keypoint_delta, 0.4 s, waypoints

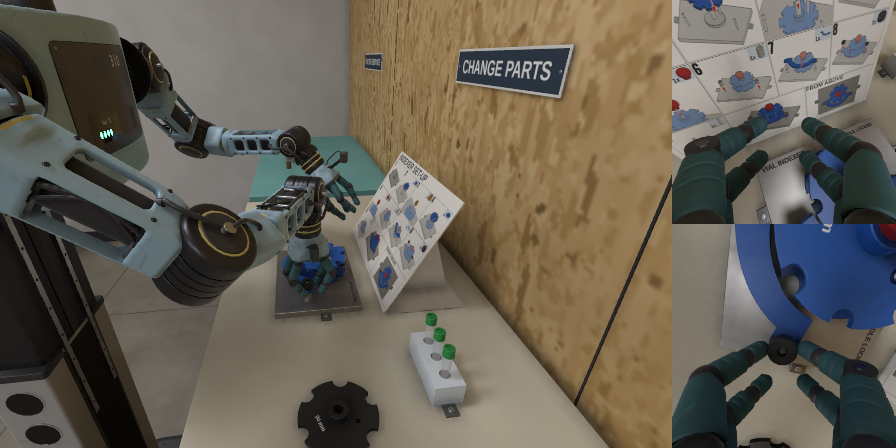R -64 459 632, 0 100 0, 93 0 38, 25, tips 19 -21 131, 19 20 131, -19 21 131, -19 -20 131. L 28 362 841, 62 77 -17, -26 0 -97, 31, tips 19 24 131, 19 -23 131, -19 -24 131, -19 23 131. Base. Camera 1378, -1 44 90, 100 1 0

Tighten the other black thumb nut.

R501501500503501502495501499t500498500i500498499m500493500r500509499 L500500500499500496501500504t500499500i500500500m500500500r500500500 B500500500
